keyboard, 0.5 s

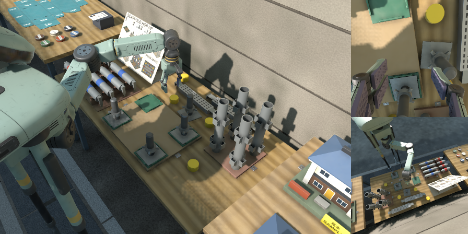R -15 884 1136, -1 100 -1, 87 1 49, 66. Base. Camera 1770, 0 69 72, 100 0 0

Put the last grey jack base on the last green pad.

> d86 f22 w13 e2
